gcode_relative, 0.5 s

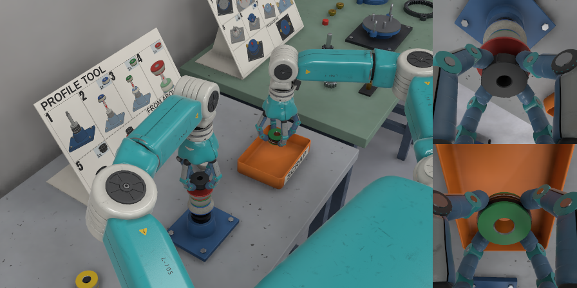R 496 -374 87, 0 0 -100, -85 53 0, 43, tips 0 -28 122, 27 0 122, 0 28 122, -29 0 122. L 460 -69 166, -1 0 -100, 99 13 -1, 32, tips 0 22 122, 23 0 122, 0 -23 122, -23 0 122. Base. Camera -130 463 950, 54 -53 -65, -70 -71 0

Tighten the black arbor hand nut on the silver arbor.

T1 G91 G1 X0.0 Y0.0 Z0.0 A0.0 B0.0 C0.0 S27.9
T2 G91 G1 X-1.0 Y0.1 Z-0.3 A-0.5 B-0.1 C-64.2 S17.4
